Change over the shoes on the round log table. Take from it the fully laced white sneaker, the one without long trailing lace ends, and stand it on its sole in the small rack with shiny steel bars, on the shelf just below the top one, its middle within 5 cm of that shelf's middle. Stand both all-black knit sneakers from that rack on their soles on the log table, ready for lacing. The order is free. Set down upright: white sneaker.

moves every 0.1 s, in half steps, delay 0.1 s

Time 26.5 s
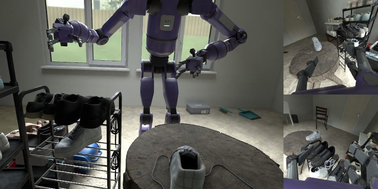C516 R422501452539542418410501457090e426483580 L567532488447534422416495555087e670477566

R547532445526522511500e460466464
R548530444526522511500e464476446
R548530444526520511500
R548530444524520512500 L500500500501500501500
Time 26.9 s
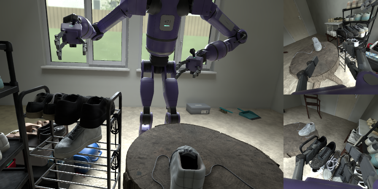C516 R432509439523560423404501472088e419479568 L567532488447534422416495555087e670477566

R547530445524522509500
R547528445524522509500
R544530445526522511500
R544530445526522511500
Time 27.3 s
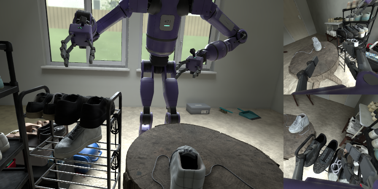C516 R443516427506574433401497488088e420485545 L567532488447534422416495555087e670477566

R546530447524522509500
R544528451521520510500
R540524455521516510500
R535520461519514507500
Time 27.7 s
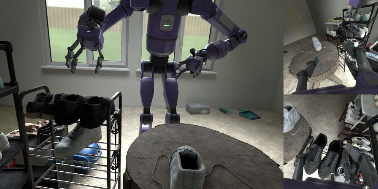C516 R452523415490585448401490503088e427488520 L567532488447534422416495555087e670477566

R529516470514512505500
R517508486
hold
R499500501
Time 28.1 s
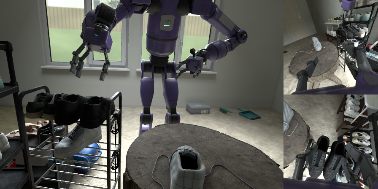C516 R457525410483589457401486509088e432489511 L567532488447534422416494555087e670477566

hold
R500502497500500500460
R500510494500500500460
R498520493500500500460
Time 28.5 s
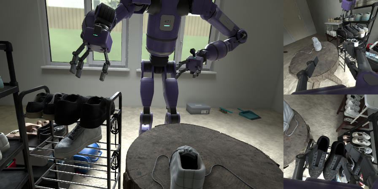C516 R457526409483589457401486509088e432489510 L567532488447534422417495555087e670477566

R498526490500500500460
R498530487500500500460
R498534484500500500472
R498538484
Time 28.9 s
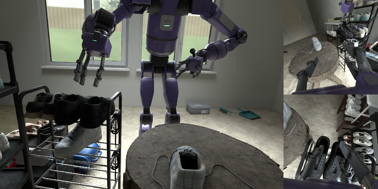C516 R456532407483589457401486509046e434490510 L567532488447534422417495555087e670477566

R497542486e516518498
R498546487
R497550489
R498550490
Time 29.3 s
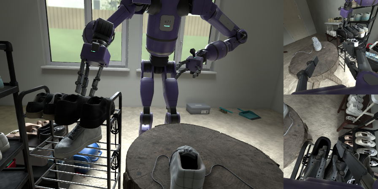C516 R456542404483589457401486509028e438494509 L567532488447534422417495555087e671477566

R500548494
R501536496
R499520499
hold
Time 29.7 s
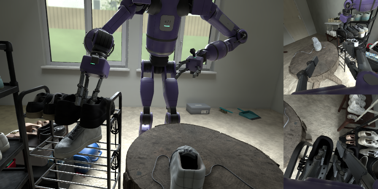C516 R456551402483589457401486509028e440496509 L567532488447534422417495555087e671477566

hold
hold
R500500500500500500472
hold
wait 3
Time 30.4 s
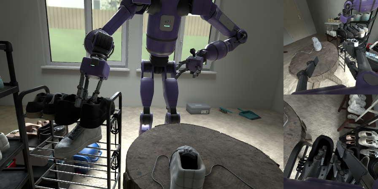C516 R455552402483589457401486509027e440496509 L567532488447534422417495555087e671477566

hold
hold
hold
R500490500
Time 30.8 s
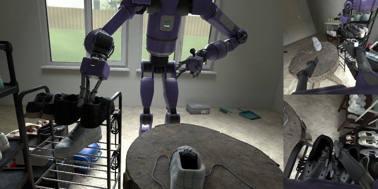C516 R455552402483589457401486509009e440496509 L567532488447534422417495555087e671477566

R500470500
R500448500
R501432499
R500424500
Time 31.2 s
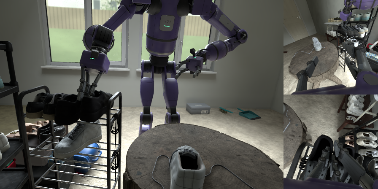C516 R455542402483589457401486509009e437493508 L567532488447534422417495555087e671477566

R500418500e487478488
R500420500
R501430499
R500452500
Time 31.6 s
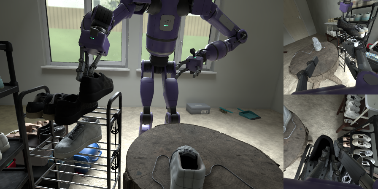C516 R455525402483589457401486509009e434488505 L567532488447534422417495555087e670477566

R500476500
hold
hold
R528498505501490499500
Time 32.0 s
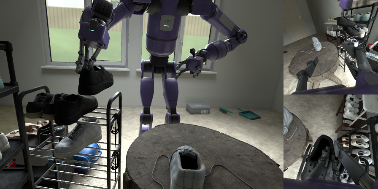C516 R455522402483589457401486509009e433487504 L567532488447534422417495555087e670477566

R558496512501480499500
R582494515500474500500
R595494517500470500500e518512493
R601498519501466499500e522514488
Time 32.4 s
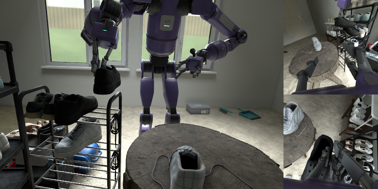C516 R472521405491588454402485490009e436488503 L567532488447534422417495555087e670477566

R604502519501466499500
R606506519501466499500
R604508519501464499500
R604514519501464499500
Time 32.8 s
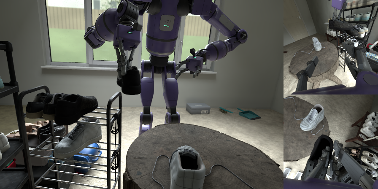C516 R496523409504589454408486464009e441491499 L567532488447534422417495555087e670477566

R604520519501466499500
R602524521501468499500e539520485
R599528521501468499500
R598534519501466499500
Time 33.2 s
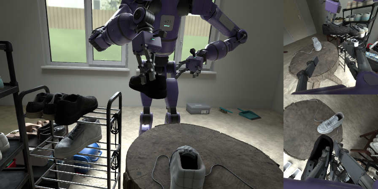C516 R519528413516589457420486442009e450495496 L567532488447534422416495555087e670477566

R597538518501468499500
R594544518501470499500
R592546519500470500500
R589550520500470500500
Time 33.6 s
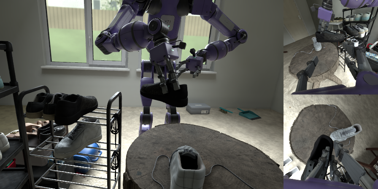C516 R540538417526589462436486424009e459498492 L567532488447534422416495555087e670477566

R588554518501470499500
R587556517501470499500e554514491
R587556517500470500500e559514490
R585558518500472500500
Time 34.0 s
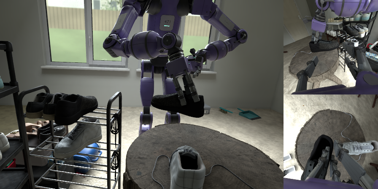C516 R560551420534589469456486411009e471501489 L567532488447534422416495555087e670477566

R581560517500474500500
R568564513501478501500
R550570509501484501500
R530566507501490499500
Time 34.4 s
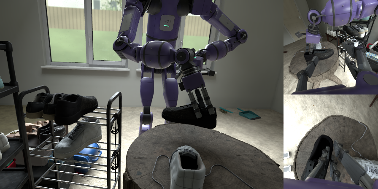C516 R576566423539589475472486405009e484502487 L567532488447534422416495555087e670477566

R513560504
R501546501501498501500
R499534501
R497518500
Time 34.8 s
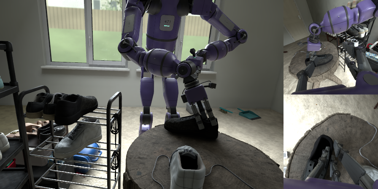C516 R578577423540589477475486404009e488503488 L567532488447534422416495555087e670477566

R497504500
L500500500
hold
R497504500500502500527
hold
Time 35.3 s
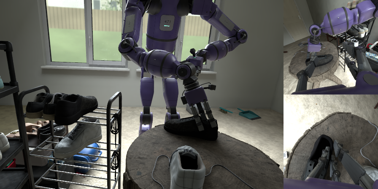C516 R578577423540588476474486404009e488504488 L567532488447534422417495555087e670477566

R497504500501500501500
hold
hold
hold
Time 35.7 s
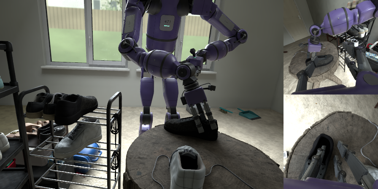C516 R577578423540589477474486404036e488503488 L567532488447534422417495555087e670477566

R500494500
R497472503
R490444504
R480422506500502500500
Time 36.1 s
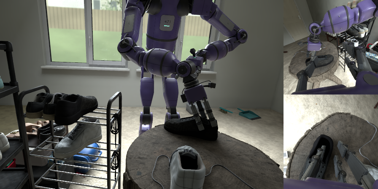C516 R576571424540589476474486404036e485503488 L567532488447534422417495555087e670477566

R468412508500506500500e453492499
R446416504501514499500e444496510
R425428500503522497500
R411442497503528497500
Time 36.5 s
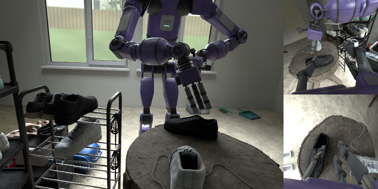C516 R565553425538588473464487408036e472501490 L567532488447534422417495555087e670477566

R404452496503532497500
R401458496503534497500
R398458496503534497500
R398458496503534497500
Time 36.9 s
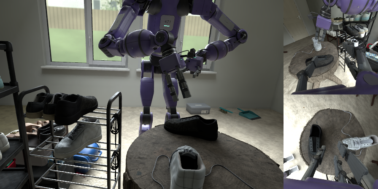C516 R543542425532588465442490419036e457500497 L567532488447534422417495555087e671477566

R398460496501536499500
R397464495503536500500
R394468495504534499500e451490536
R392472496503536497500
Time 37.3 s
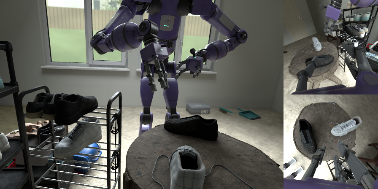C516 R520534424524588459422492437036e445497505 L567532488447534422417495555087e671477566

R394474498503536497500
R392476496501536499500
R392482496501536499500
R391486498503536497500
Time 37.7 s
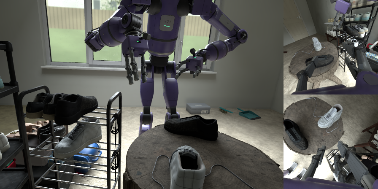C516 R496528424514588455408495461036e435494514 L567532488447534422417495555087e671477566

R391486498503534497500
R391490498501534499500
R391492498501536499500e478490537
R391496501503536497500
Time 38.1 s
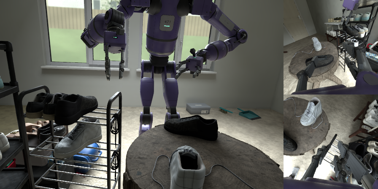C516 R472526424504589454401498487036e428490523 L567532488447534422417495555087e671477566

R392498499503536500500
R400500500503532500500
R408500500501530499500
R422500500501526499500
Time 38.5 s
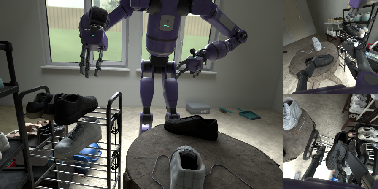C516 R449526425495590456401500512036e424488529 L567532488447534422417495555087e670477566

R439500500500520500500
R466500501
R490500499501504501500
hold
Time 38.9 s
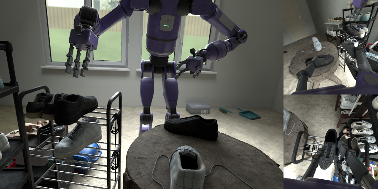C516 R441525425491590457402500522036e423487530 L567532488447534422417495555087e670477566

hold
R501512501500500500540
R501524501500498500540
R500532500500498500540
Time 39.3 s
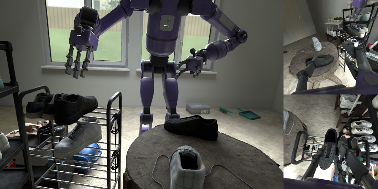C516 R441528425491590458402500522036e423487530 L567532488447534422417495555087e670477566

R500532497500500500540e513518507
R500536497500500500540
R500540497499500501536
R500546494
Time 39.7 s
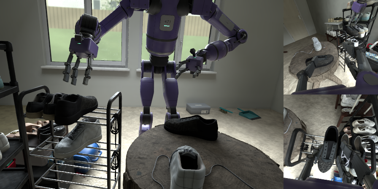C516 R441536424490590457402500521075e426491531 L567532488447534422417495555087e670477566

R498550490
R497550486
R497550483
R497544483
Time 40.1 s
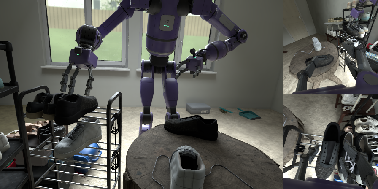C516 R440548421490590458402499521077e429494530 L567532488447534422417495555087e671477566

R498532484
R497520492
R500510497
hold
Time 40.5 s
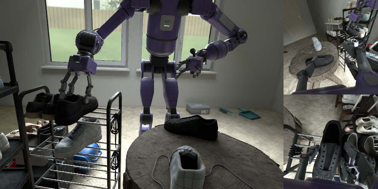C516 R440552419490590457402499521077e431495528 L567532488447534422417495555087e670477566

hold
R499500501499500499460
R500500500499500499460
R500500500500500500490
